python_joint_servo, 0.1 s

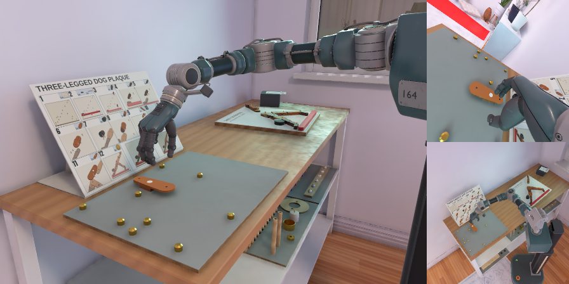R joints 77 67 -86 89 88 -47 -7, 585 -327 80, 0 -1 -100, 89 46 -1, 48, tips 15 15 124, 23 78 125, 6 78 125, -10 40 66, -22 39 60. Torso joints 651. Base. Camera 752 443 368, -36 -88 -31, -93 38 0
arm.servo_j([1.347, 1.170, -1.495, 1.550, 1.544, -0.819, -0.129])
arm.gripper.move(0.048)
arm.move_thumb(0.015, 0.015, 0.124)
arm.move_index(0.023, 0.078, 0.125)
arm.move_middle(0.006, 0.078, 0.125)
arm.move_ring(-0.010, 0.040, 0.066)
arm.move_little(-0.022, 0.039, 0.060)
torso.move(0.651)
base.move(0.000, 0.000, 0.000)

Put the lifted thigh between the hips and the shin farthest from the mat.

arm.servo_j([1.311, 1.047, -1.473, 1.401, 1.644, -0.812, -0.324])
arm.gripper.move(0.049)
arm.move_index(0.023, 0.079, 0.125)
arm.move_middle(0.006, 0.079, 0.126)
arm.move_little(-0.021, 0.039, 0.060)
